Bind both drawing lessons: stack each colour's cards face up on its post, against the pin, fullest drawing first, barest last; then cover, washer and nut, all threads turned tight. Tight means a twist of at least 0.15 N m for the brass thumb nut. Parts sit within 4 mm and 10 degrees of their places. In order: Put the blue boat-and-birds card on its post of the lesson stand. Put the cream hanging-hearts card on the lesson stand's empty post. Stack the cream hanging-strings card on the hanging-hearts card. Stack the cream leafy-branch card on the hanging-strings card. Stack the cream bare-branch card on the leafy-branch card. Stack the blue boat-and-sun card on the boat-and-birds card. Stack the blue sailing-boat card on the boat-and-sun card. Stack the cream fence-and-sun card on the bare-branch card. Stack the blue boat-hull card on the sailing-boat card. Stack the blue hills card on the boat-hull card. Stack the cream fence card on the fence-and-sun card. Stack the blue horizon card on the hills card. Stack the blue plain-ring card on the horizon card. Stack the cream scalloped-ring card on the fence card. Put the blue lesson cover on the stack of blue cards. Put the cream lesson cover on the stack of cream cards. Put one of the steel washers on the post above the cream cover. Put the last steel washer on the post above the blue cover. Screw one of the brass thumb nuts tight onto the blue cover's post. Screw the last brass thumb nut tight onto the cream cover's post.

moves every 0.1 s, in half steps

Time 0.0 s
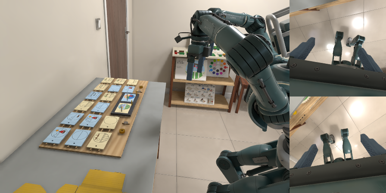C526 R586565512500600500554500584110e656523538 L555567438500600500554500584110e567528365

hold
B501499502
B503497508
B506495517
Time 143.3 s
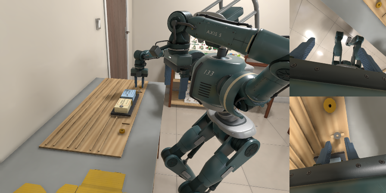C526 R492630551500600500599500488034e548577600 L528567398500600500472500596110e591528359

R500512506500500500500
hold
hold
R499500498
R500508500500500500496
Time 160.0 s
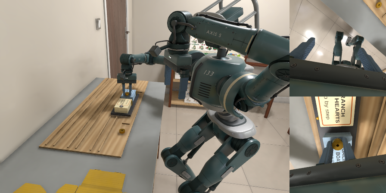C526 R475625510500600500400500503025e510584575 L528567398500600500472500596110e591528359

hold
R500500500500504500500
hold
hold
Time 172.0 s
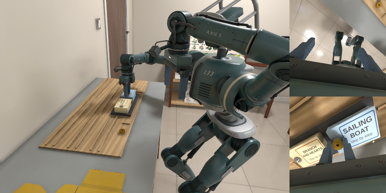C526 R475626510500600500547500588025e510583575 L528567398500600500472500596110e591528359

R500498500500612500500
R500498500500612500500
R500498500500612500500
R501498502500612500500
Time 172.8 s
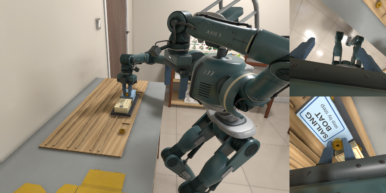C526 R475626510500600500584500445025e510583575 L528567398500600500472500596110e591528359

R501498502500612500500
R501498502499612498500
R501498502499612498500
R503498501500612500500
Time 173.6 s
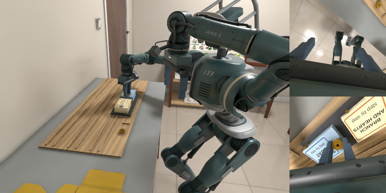C526 R475626510500600500437500422025e510583575 L528567398500600500472500596110e591528359

R502498499497612499500
R502498499500612500500
R502498499500612500500
R502498499500604500500
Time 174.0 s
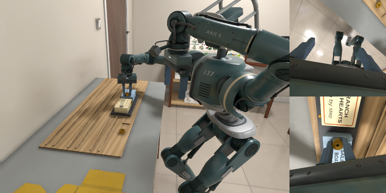C526 R475626510500600500400500494025e510584575 L528567398500600500472500596110e591528359

R500498500500566500500
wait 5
R500496500
hold
hold
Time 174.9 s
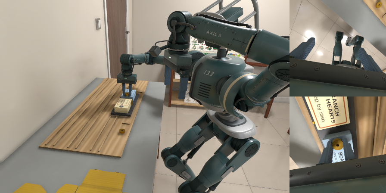C526 R475626510500600500401500513025e510584575 L528567398500600500472500596110e591528359

R500496500500490500510
R500496500500472500500
R500498500500438500500
R500500500500406500500
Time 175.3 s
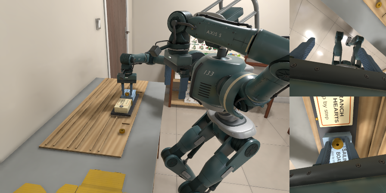C526 R475625510500600500401500489035e510584575 L528567398500600500472500596110e591528359

R500500500500392500500e500494500
R502500499500388500500
R500500500500388500500
R501502502500388500500
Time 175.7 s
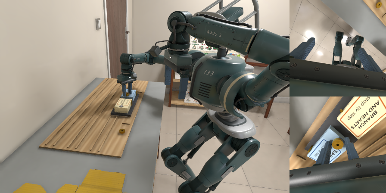C526 R475625510500600500440500420035e510583575 L528567398500600500472500596110e591528359

R500500500500388500500
R500500500501388502500
R500500500501388502500
R500500500500388500500e501494502
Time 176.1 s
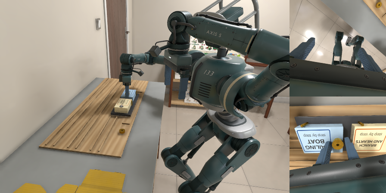C526 R475625510500600500519500402035e510584575 L528567398500600500472500596110e591528359

R500500500500388500500
R500500500500388500500
R500502500500388500500
R500500500500388500500
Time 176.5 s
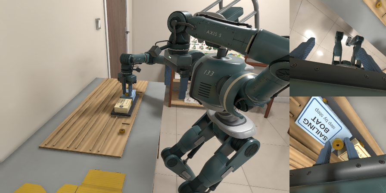C526 R475625510500600500586500448035e510583575 L528567398500600500472500596110e591528359

R500500500500388500500
R500500500498388501500
R500500500498390501500e500492500
R500500500501388502500
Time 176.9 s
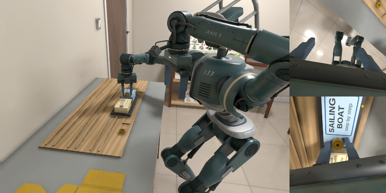C526 R475625510500600500598500518035e510583575 L528567398500600500472500596110e591528359

R500498500501388502500
R500498500500388500500
R500500500500388500500
R500502500500388500500
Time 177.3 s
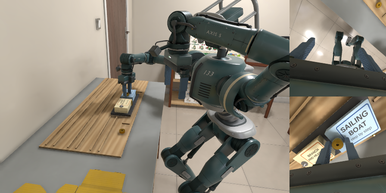C526 R475625510500600500544500590035e510583575 L528567398500600500472500596110e591528359

R500502500500388500500
R500500500500388500500
R500500500501386502500e500494500
R500500500501394502500
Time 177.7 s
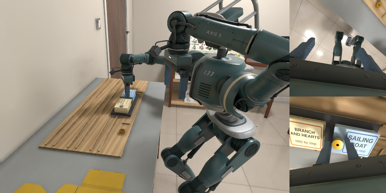C526 R475625510500600500463500593035e510583575 L528567398500600500472500596110e591528359

R500498500500434500500
hold
hold
R500500500500500500500
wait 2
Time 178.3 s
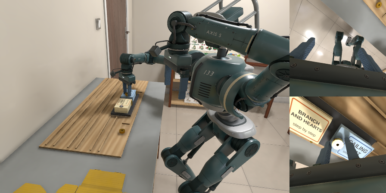C526 R475625510500600500437500578035e510583575 L528567398500600500472500596110e591528359

hold
hold
R500502500
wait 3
R502502499500512500465
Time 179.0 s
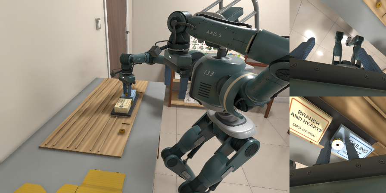C526 R475625510500600500437500578035e510583575 L528567398500600500472500596110e591528359

R500502500500528500500
R500500500500562500500
R500500500500594500500
R500498500500608500500
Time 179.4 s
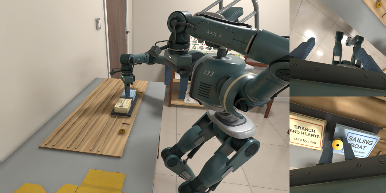C526 R475626510500600500476500597025e510583575 L528567398500600500472500596110e591528359

R500498500500610500500
R500498500500612500500e501492502
R500498500499612498500
R500498500499612498500
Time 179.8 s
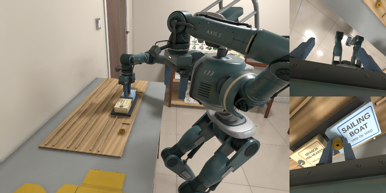C526 R475626510500600500555500583025e510583575 L528567398500600500472500596110e591528359

R501498502499612498500
R501498502500612500500
R501498502499612498500
R501498502499612498500
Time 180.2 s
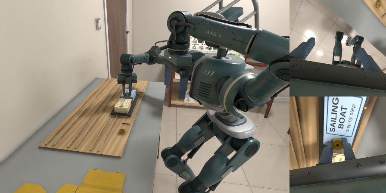C526 R475626510500600500599500515025e510583575 L528567398500600500472500596110e591528359

R501498502499612498500
R501498502499612498500
R501498502499612498500
R501498502499612498500e500494500
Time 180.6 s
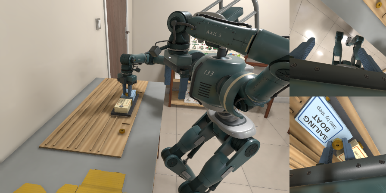C526 R475626510499600500578500437025e510584575 L528567398500600500472500596110e591528359

R503498501499612498500
R503498501499612498500
R503498501499612498500
R503498501499612498500
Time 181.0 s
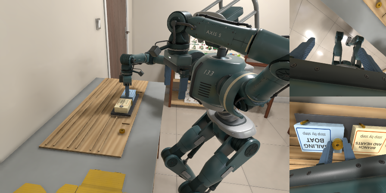C526 R475626510499600500505500400025e510584575 L528567398500600500472500596110e591528359

R503498501499612498500
R502498499497612499500
R502498499497612499500e500494500
R502498499497610499500
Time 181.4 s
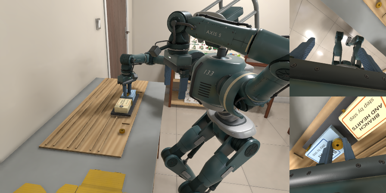C526 R475626510500600500430500429025e510584575 L528567398500600500472500596110e591528359

R502498499499612498500
R502498499499612498500
R502498499499604498500
R502498499499566498500
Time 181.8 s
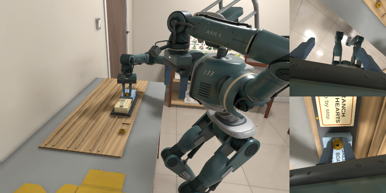C526 R475626510500600500400500502025e510584575 L528567398500600500472500596110e591528359

R500498500499526498500
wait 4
R500496500
hold
hold
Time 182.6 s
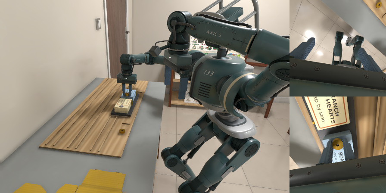C526 R475626510500600500401500513025e510584575 L528567398500600500472500596110e591528359

R500496500500488500510
R500496500500472500500
R500496500500438500500
R502500499500408500500
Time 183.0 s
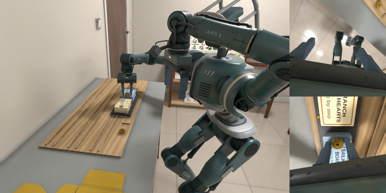C526 R475625510500600500402500481035e510584575 L528567398500600500472500596110e591528359

R502502499500392500500e500494500
R500500500500390500500
R500500500500390500500
R501500502500390500500
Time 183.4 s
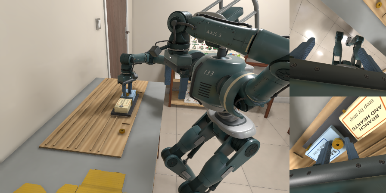C526 R475625510500600500447500415035e510583575 L528567398500600500472500596110e591528359

R500500500500390500500
R500500500500390500500
R500500500500388500500
R500500500501390502500e501492502
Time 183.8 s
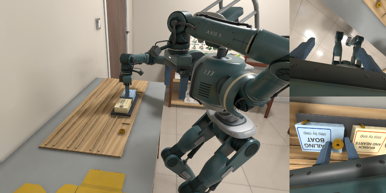C526 R475625510500600500526500404035e510584575 L528567398500600500472500596110e591528359

R500500500501390502500
R500500500500390500500
R500500500500390500500
R500500500500390500500
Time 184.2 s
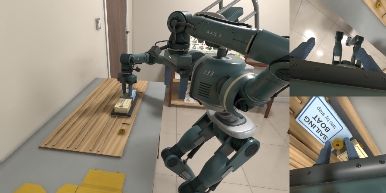C526 R475625510500600500588500453035e510583575 L528567398500600500472500596110e591528359

R500500500500390500500
R500500500500390500500
R500500500500390500500
R500500500500390500500
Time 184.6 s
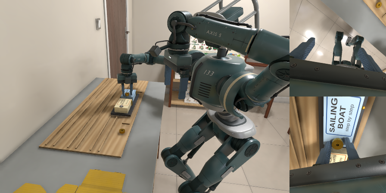C526 R475625510500600500594500533035e510584575 L528567398500600500472500596110e591528359

R500500500500390500500e501494502
R500500500500390500500
R500498500500390500500
R500500500500390500500
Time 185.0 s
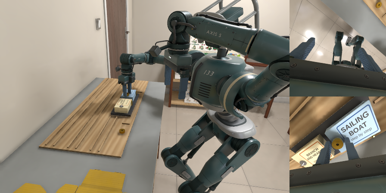C526 R475625510500600500541500591035e510583575 L528567398500600500472500596110e591528359

R500502500500390500500
R500500500500398500500
R500500500500436500500
R500500500500476500500
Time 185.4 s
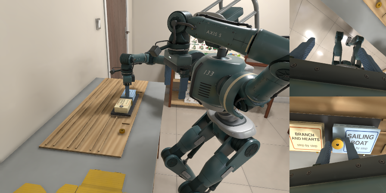C526 R475625510500600500483500599035e510584575 L528567398500600500472500596110e591528359

hold
hold
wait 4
R500502500
hold
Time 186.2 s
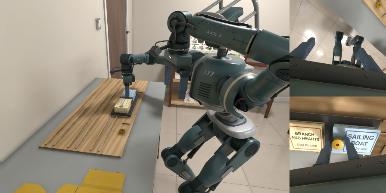C526 R475625510500600500482500598035e510584575 L528567398500600500472500596110e591528359

hold
hold
R500500500500512500465
R500500500500528500500
R500500500500560500500e500496500
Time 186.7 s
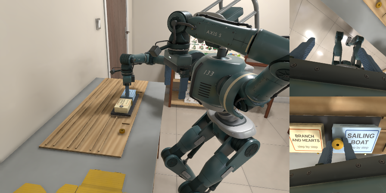C526 R475626510500600500492500600027e510584575 L528567398500600500472500596110e591528359

R500500500500592500500
R500500500500608500500
R500498500500612500500
R500498500500612500500
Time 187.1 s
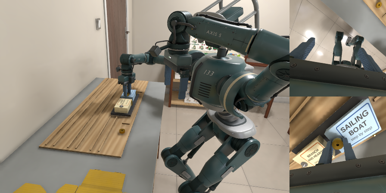C526 R475626510500600500562500579026e510584575 L528567398500600500472500596110e591528359

R501498502500610500500e500494500
R501498502500610500500
R501498502500612500500
R501498502499612498500
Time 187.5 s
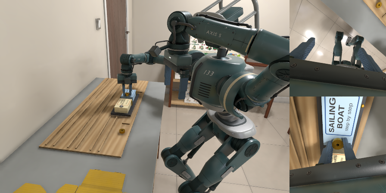C526 R475626510500600500600500508026e510583575 L528567398500600500472500596110e591528359

R501498502499612498500
R501498502500610500500
R501498502500610500500
R501498502499612498500e500494500
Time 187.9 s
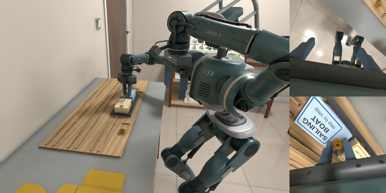C526 R475626510499600500573500432026e510584575 L528567398500600500472500596110e591528359

R503498501499612498500
R503498501499612498500
R503498501499610498500
R503498501499612498500
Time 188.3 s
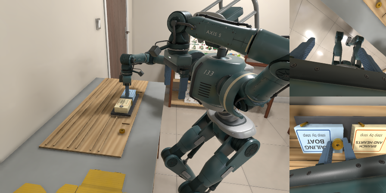C526 R476626510500600500500500400026e510584575 L528567398500600500472500596110e591528359

R500498500500612500500
R498498501499612498500
R498498501499604498500
R499498503500566500500
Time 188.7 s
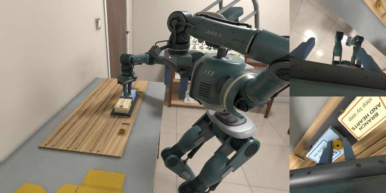C526 R475626510500600499428500430025e510584575 L528567398500600500472500596110e591528359

R501498502502526499500e501492504
R501498502502508499500
hold
R501498502500504500515
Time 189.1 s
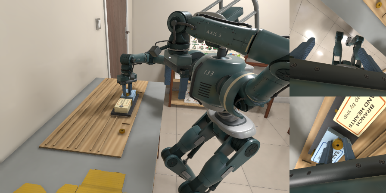C526 R475626510500600500421500438025e510583575 L528567398500600500472500596110e591528359

hold
hold
hold
R499498498500498500500
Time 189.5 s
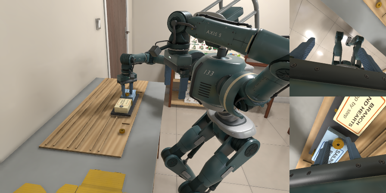C526 R475625510500600500420500439040e510583575 L528567398500600500472500596110e591528359

R499482496500494500500
R500468489500484500500
R501470463500452500500
R501482438500418500500
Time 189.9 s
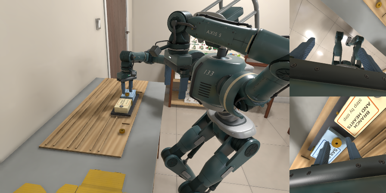C526 R475620506500600500432499427040e507582572 L528567398500600500472500596110e591528359

R502492429502402499500
R503496433501398502500
R503498439501398502500
R500500442500398500500
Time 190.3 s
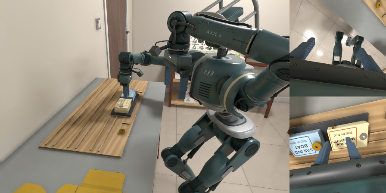C526 R476619492500600500500500400040e500582560 L528567398500600500472500596110e591528359

R501500444500398500500e480488456
R502500446498398501500e483474459
R502500448498398501500e484480461
R500500449500398500500e486494456
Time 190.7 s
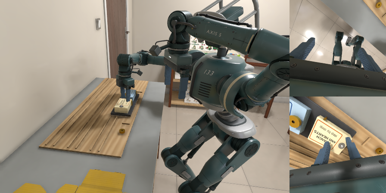C526 R476619480500600500570500428040e496578550 L528566398500600500472500596110e591527359

R501502451500400500500e489498453
R501500451498400501500
R501502451498398501500
R501502451501398502500
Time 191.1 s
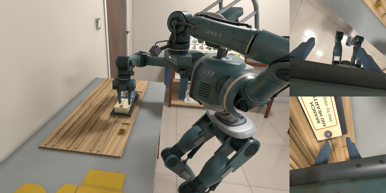C526 R476619469500600500600500495040e493578541 L528567398500600500472500596110e591528359

R501504451501398502500
R500504449500398500500
R500504449500398500500
R502506448500398500500
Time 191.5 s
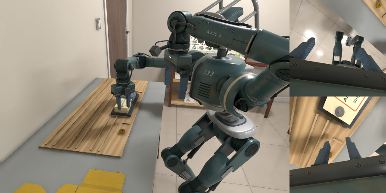C526 R476620458500600500576500565040e492578530 L528567398500600500472500596110e591528359

R502506446500398500500
R501508444500398500500
R500512442498398501500
R502516442498398501500
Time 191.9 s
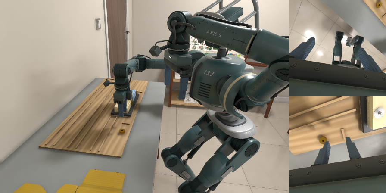C526 R476622446500600500510500600040e492578518 L528567398500600500472500596110e591528359

R501524440500400500500
R500532442501406502500
R500536460499428503500
R501534480498454501500
